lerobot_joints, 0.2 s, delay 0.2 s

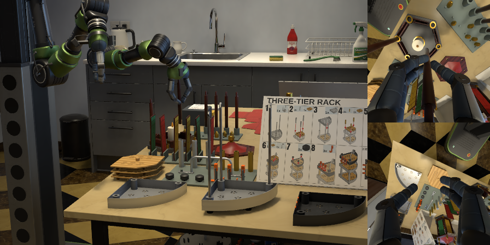R joints 22 3 137 -25 -104 -155, 402 -400 360, 0 0 -100, -49 87 0, 45, tips 0 -31 145, 12 31 147, -12 31 147. L joints -25 4 104 -37 -84 -123, 511 105 195, 4 4 -100, 80 60 6, 2, tips 0 11 144, 12 -9 146, -12 -9 147. Torso joints 780. Base. Camera 1208 -2120 639, -29 93 -22, 96 29 -2
{"right_j1.pos": 22.1, "right_j2.pos": 2.6, "right_j3.pos": 136.7, "right_j4.pos": -24.6, "right_j5.pos": -104.4, "right_j6.pos": -155.1, "right_grip.pos": 36, "right_thumb_x.pos": 0.0, "right_thumb_y.pos": -31.4, "right_thumb_z.pos": 145.2, "right_index_x.pos": 11.5, "right_index_y.pos": 30.5, "right_index_z.pos": 146.7, "right_middle_x.pos": -11.5, "right_middle_y.pos": 30.5, "right_middle_z.pos": 146.7, "left_j1.pos": -24.6, "left_j2.pos": 3.6, "left_j3.pos": 103.6, "left_j4.pos": -37.3, "left_j5.pos": -84.4, "left_j6.pos": -122.8, "left_grip.pos": 2, "left_thumb_x.pos": 0.0, "left_thumb_y.pos": 10.7, "left_thumb_z.pos": 144.5, "left_index_x.pos": 11.5, "left_index_y.pos": -8.6, "left_index_z.pos": 145.8, "left_middle_x.pos": -11.5, "left_middle_y.pos": -9.0, "left_middle_z.pos": 146.5, "t1.pos": 780.3, "forward.pos": 0.0, "left.pos": 0.0, "turn_left.pos": 0.0}

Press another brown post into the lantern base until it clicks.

{"right_j1.pos": 22.1, "right_j2.pos": 2.6, "right_j3.pos": 136.7, "right_j4.pos": -24.6, "right_j5.pos": -104.4, "right_j6.pos": -155.1, "right_grip.pos": 36, "right_thumb_x.pos": 0.0, "right_thumb_y.pos": -31.7, "right_thumb_z.pos": 145.2, "right_index_x.pos": 11.5, "right_index_y.pos": 30.2, "right_index_z.pos": 146.1, "right_middle_x.pos": -11.5, "right_middle_y.pos": 30.2, "right_middle_z.pos": 146.1, "left_j1.pos": -36.1, "left_j2.pos": 6.1, "left_j3.pos": 94.6, "left_j4.pos": -39.8, "left_j5.pos": -85.3, "left_j6.pos": -111.7, "left_grip.pos": 0, "left_thumb_x.pos": 0.0, "left_thumb_y.pos": 2.1, "left_thumb_z.pos": 140.8, "left_index_x.pos": 11.5, "left_index_y.pos": -1.6, "left_index_z.pos": 143.3, "left_middle_x.pos": -11.5, "left_middle_y.pos": 0.0, "left_middle_z.pos": 143.5, "t1.pos": 780.3, "forward.pos": 0.0, "left.pos": 0.0, "turn_left.pos": 0.0}
